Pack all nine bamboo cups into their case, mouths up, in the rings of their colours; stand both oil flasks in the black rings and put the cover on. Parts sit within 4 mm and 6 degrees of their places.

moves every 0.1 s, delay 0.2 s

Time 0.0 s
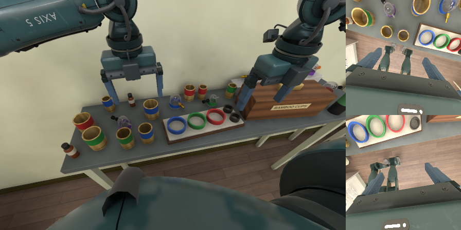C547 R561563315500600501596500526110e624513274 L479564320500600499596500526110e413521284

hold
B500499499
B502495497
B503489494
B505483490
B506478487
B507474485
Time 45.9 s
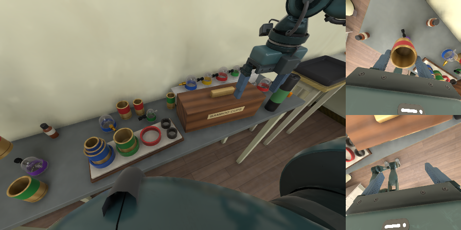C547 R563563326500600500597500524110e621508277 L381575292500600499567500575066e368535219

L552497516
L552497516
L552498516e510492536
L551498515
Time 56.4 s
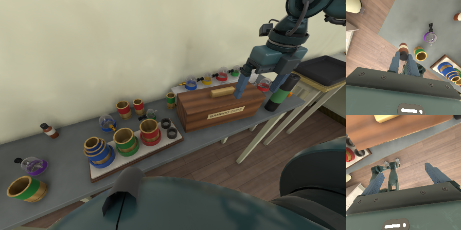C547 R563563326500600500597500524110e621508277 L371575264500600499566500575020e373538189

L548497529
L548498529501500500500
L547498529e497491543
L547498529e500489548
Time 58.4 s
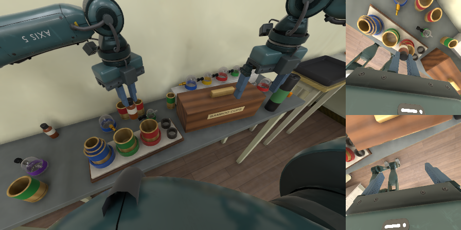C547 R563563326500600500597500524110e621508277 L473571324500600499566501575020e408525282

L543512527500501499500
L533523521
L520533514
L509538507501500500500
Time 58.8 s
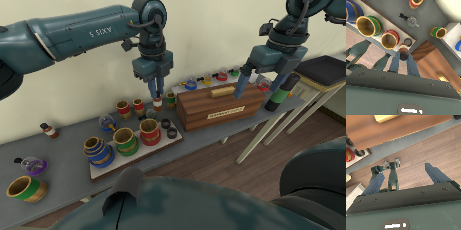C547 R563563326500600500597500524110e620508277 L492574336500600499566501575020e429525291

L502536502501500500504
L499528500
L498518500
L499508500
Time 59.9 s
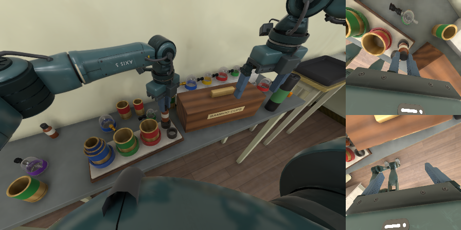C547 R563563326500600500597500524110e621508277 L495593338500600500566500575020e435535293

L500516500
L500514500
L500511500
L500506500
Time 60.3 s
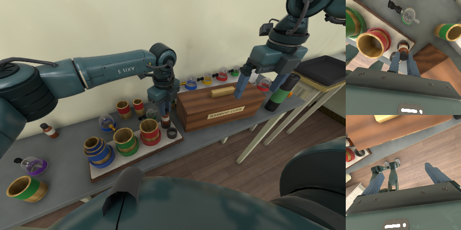C547 R563563326500600500597500524110e621508277 L495598338500600500566500575020e435538293

hold
hold
L500500500500500500510
L500500500500500500507
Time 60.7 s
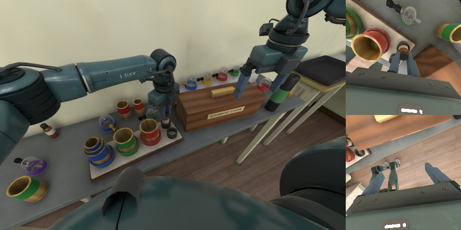C547 R563563326500600500597500524110e621508277 L495601338500600500566500575020e435539293

hold
hold
L500496500
L500489500
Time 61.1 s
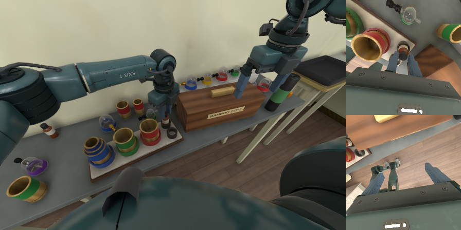C547 R563563326500600500597500524110e621508277 L495601338500600500566500575027e435539293

L493480499
L482473498
L467474497500501500507
L454481496500502500500
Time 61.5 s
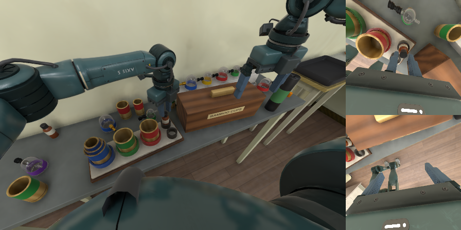C547 R563563326500600500597500524110e620508277 L494597338500600500566500575027e434537293

L447489496500502500500
L444495495501502501500
L444498495501503501500
L444500495500503501500
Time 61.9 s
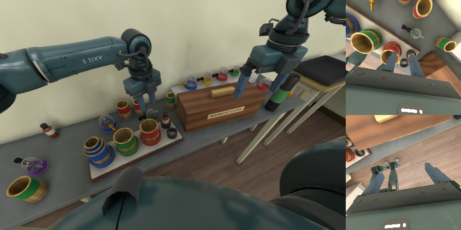C547 R563563326500600500597500524110e621508277 L477588336500600500568500573034e418533288

L444500496500503502500
L444501495501504502500
L443500495501504501500
L443500495501504501500
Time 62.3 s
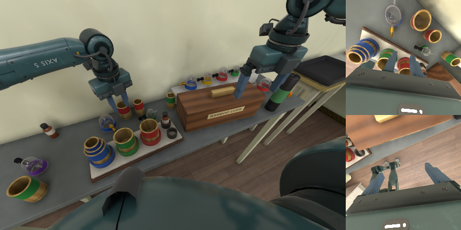C547 R563563326500600500597500524110e621508277 L453588334499600501571500570034e401533279

L444500495501504501500e474497473
L444501495501503502500
L444500496501503502500
L444501495501504501500
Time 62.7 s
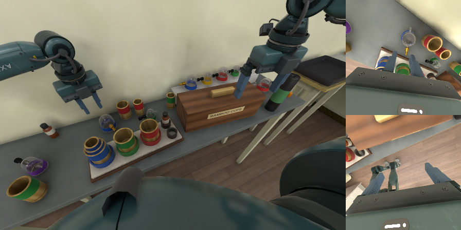C547 R563563326500600500597500524110e621508277 L428588332498600504575499566034e388533267

L444501495501504501500
L444502495501503502500
L445505496501503502500
L445509496501503501500
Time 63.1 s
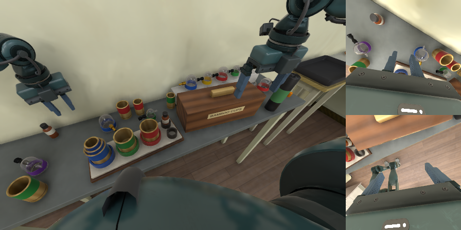C547 R563563326500600500597500524110e621508277 L404588330497600506579499562034e380533256

L452515496501502501500
L464522497500502501500
L479524498500502501500
L492519499
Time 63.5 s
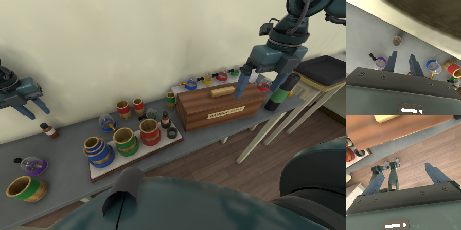C547 R563563326500600500597500524110e621508277 L381592328495600507581500558034e376536249

L498512500
hold
hold
hold
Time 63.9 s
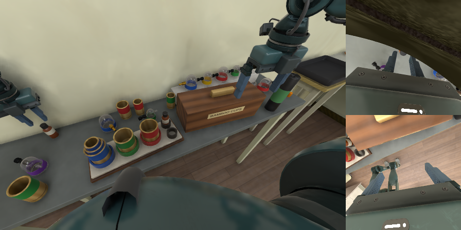C547 R563563326500600500597500524110e621508277 L376600328495600507582500557034e375539249

hold
L500500500
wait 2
L500507500
L500515500
L500517500
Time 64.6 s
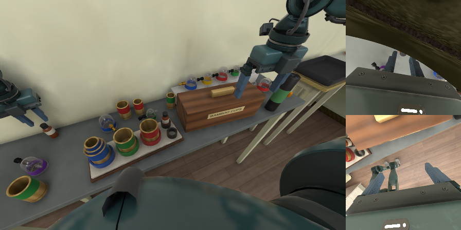C547 R563563326500600500597500524110e621508277 L376601328495600507582500557034e375539249

L500515500
L501508500
L501503500
hold
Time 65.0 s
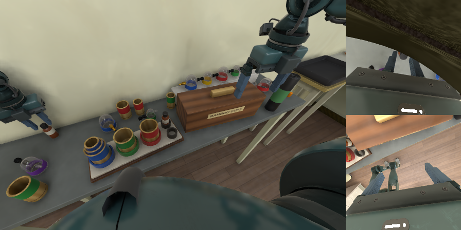C547 R563563326500600500597500524110e621508277 L376607328495600507582500557034e376541249

L500500500500501500480
hold
hold
hold
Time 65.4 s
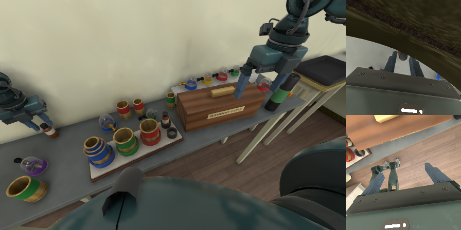C547 R563563326500600500597500524110e621508277 L376608328495600507583500556028e376542249

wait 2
L500499500500499500493
L500493500
L500483500e499490498
L500469500501500500504
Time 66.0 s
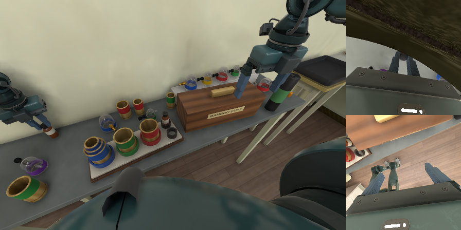C547 R563563326500600500597500524110e621508277 L376607328495600507582500557020e376542249

L501457499
L506452499
L515454500
L530463500
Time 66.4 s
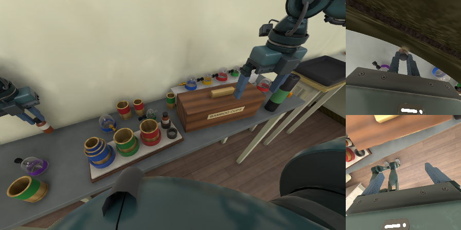C547 R563564326500600500597500524110e621508277 L376596328495600508582500557020e375537248

L543474500
L551483500
L554490499e508492514
L555493499e510493517
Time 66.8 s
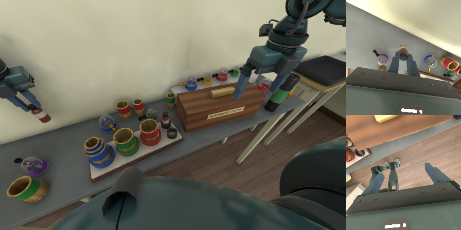C547 R563564326500600500597500524110e621508277 L388580328494600508582500557020e376531249

L555495499e512493519
L556497499
L556497499
L555497499
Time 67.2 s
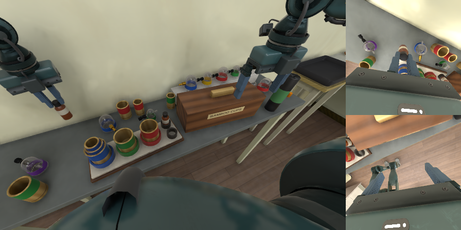C547 R563563326500600500597500524110e621508277 L411576327494600508582500557020e380528256

L555497499
L555497499
L556497499
L555497499e531492526
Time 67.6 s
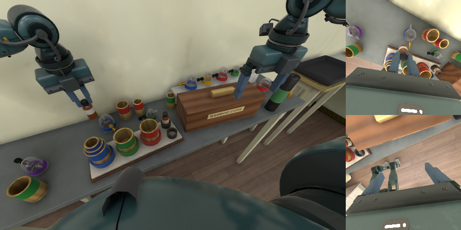C547 R563563326500600500597500524110e621508277 L435575327494600508582500557020e388526266

L554497499e534490525
L555497499
L556497500
L555498499
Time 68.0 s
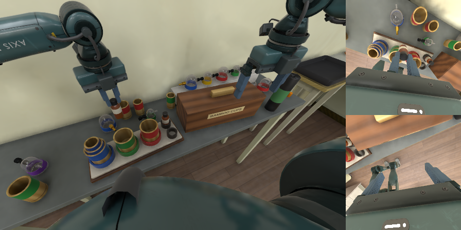C547 R563563326500600500597500524110e621508277 L458574326494600508582501557020e401523277

L555499499
L554502499
L552507499
L543518499
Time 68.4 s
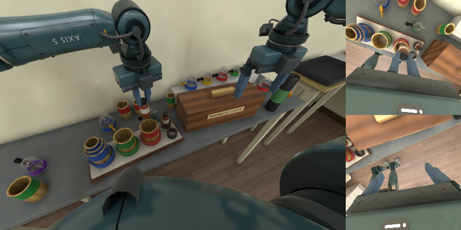C547 R563563326500600500597500524110e621508277 L482573326494600508582501557020e419522287

L530527500
L515534500
L505535500
L500528500
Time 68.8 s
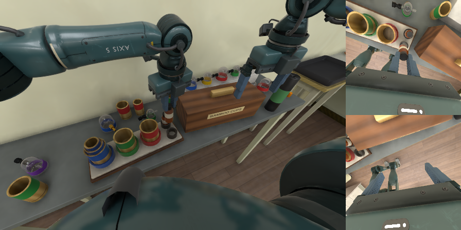C547 R563563326500600500597500524110e620508277 L501580325494600508582501557020e434525292

L499518500
L500508500
hold
hold
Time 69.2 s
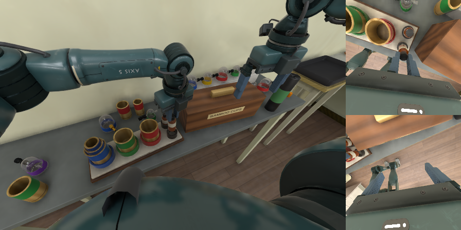C547 R563563326500600500597500524110e621508277 L502592325494600508582500557020e436531293

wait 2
L499504499499501500500
L499510499
L499515499
L500516500
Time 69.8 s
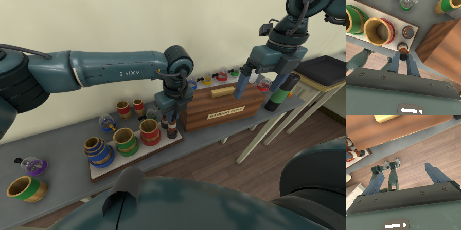C547 R563563326500600500597500524110e621508277 L502594325494600508582501557020e436532293

L501514500
L500511500
L500505500
hold
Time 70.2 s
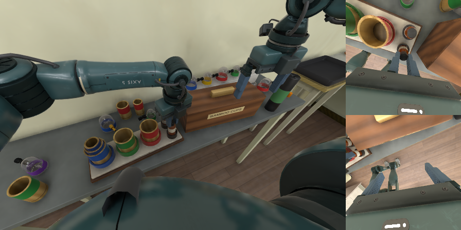C547 R563563326500600500597500524110e621508277 L502600325494600507583501556020e436535293

L500500500
hold
L500500500500499500510
L500500500500499500507
hold
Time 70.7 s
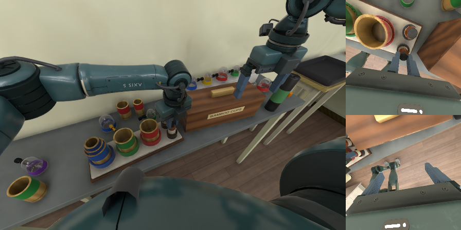C547 R563563326500600500597500524110e621508277 L502602325494600507583501556020e436536293

hold
L500499500
L500492500
L500483500
L500470500
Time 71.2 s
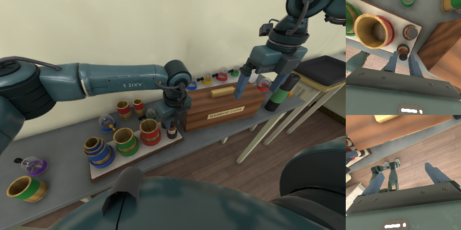C547 R563563326500600500597500524110e621508277 L502602325494600507582501557030e436536293

L498461499500498499540
L487462494499496499540
L474470488499496499539
L462482482499495499500
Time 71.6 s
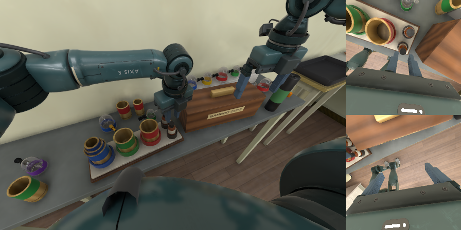C547 R563563326500600500597500524110e621508277 L501590325495600507582500558030e435530292

L454491478499494499500
L450498477499493499500
L450501476498493499500
L450503476498493499500e453499472
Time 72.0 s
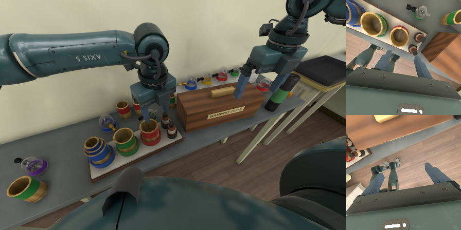C547 R563563326500600500597500524110e621508277 L487581318496600506577499564066e419525288

L450504476498493499500e454501468
L450504476498493499500
L450505476498493499500
L450505477498493500500
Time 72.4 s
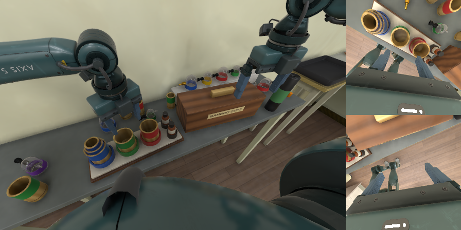C547 R563563326500600500597500524110e621508277 L465581308497600504570499572069e398526275

L450504477498493500500
L451504477498493499500
L452504477499494499500
L457504479499495500500e479504452
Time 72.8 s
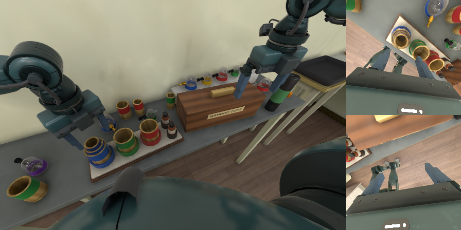C547 R563563326500600500597500524110e621508277 L444583298499600501562500578069e381529257

L464503483499495500500
L475502488
L484501493499498500500
L492501497
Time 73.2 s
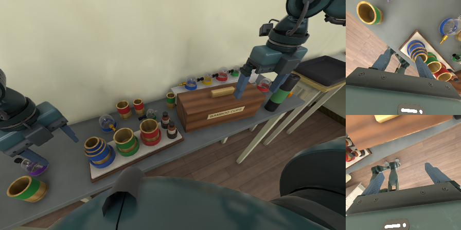C547 R563563326500600500597500524110e621508278 L426585289500600500555500583069e371532237

hold
hold
hold
B500499500
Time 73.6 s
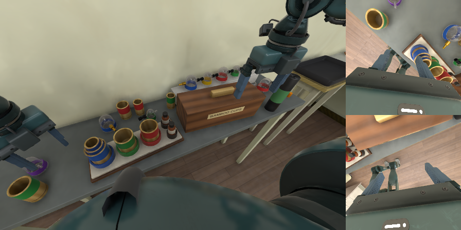C547 R563563326500600500597500524110e621508277 L421585287500600499554500584069e370533232

B501496500
B502491500
B502485500
B503480500
B504476501
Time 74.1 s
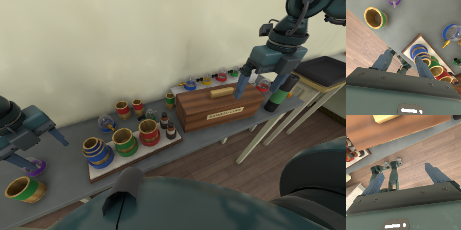C547 R563563326500600500597500524110e621508278 L421585287500600499554500584069e370533232

B504473501
L500500500 B505470501
B505467500
B506464500
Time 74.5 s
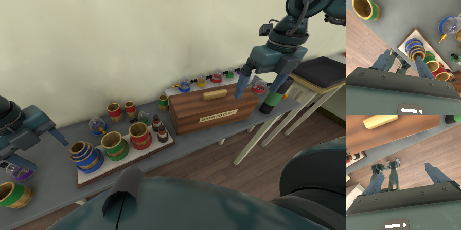C547 R563563326500600500597500524110e621508277 L421585287500600499554501584069e370533232

B506463500
B506463501
B506463501
B506463501
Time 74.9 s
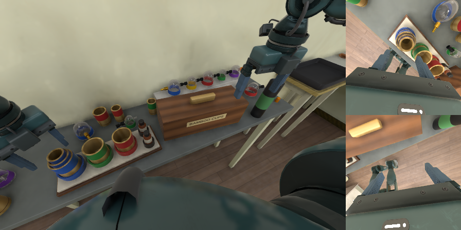C547 R563563326500600500597500524110e621508277 L421585287500600499554501584069e370533232

B505464500
B505467500
B505470500
B505473501
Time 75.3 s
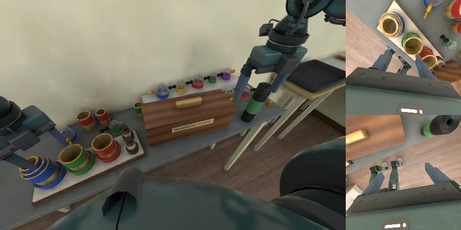C547 R563563326500600500597500524110e621508277 L421585287500600499554501584069e370533232

B504476501
B503480500
B502485500
B501490500
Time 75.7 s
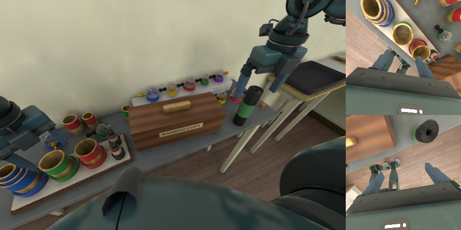C547 R563563326500600500597500524110e620508277 L421585287500600499554501584069e370533232

B501495500
hold
hold
hold
